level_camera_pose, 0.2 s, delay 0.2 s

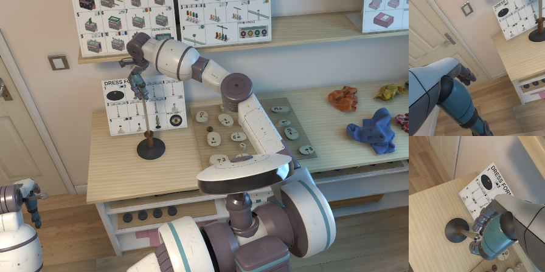R -265 991 1178, 29 89 -35, -56 45 70, 23, tips 21 36 153, 30 80 155, 6 80 154. L -581 1044 634, 0 100 0, 38 0 -92, 119, tips 22 14 152, 30 -130 154, 6 -130 154. Base. Camera 2150, 1 73 68, 100 -1 0
R434748544529589465444545570023t500500500i500500500m500500500 L355761409500600500538500408119t500500500i500500500m500500500 B500500500

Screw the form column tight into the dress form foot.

R433748544546589496412546509024m500499500 L355761408500600500538500408119
